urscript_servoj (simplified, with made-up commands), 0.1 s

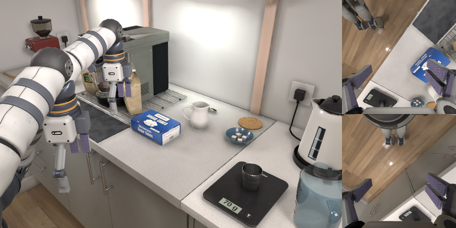R joints 163 -1 93 69 -40 -107 80, 276 55 210, 0 0 -100, 0 100 0, 120. L joints 168 -16 -76 81 38 -103 -72, 334 389 195, 3 -2 -100, 14 99 -1, 120. Torso joints 388. Camera 468 -436 609, 3 88 -48, 100 -4 0
right: servoj([2.8500, -0.0113, 1.6259, 1.2125, -0.6918, -1.8749, 1.3951])
right: rq_move(0)
left: servoj([2.9385, -0.2718, -1.3182, 1.4125, 0.6672, -1.7890, -1.2544])
left: rq_move(0)
set_torso([0.388])

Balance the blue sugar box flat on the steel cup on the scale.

right: servoj([2.8498, -0.0132, 1.6254, 1.2095, -0.6916, -1.8767, 1.3943])
left: servoj([2.9019, -0.1335, -1.2465, 1.3019, 0.6963, -1.7140, -1.3558])
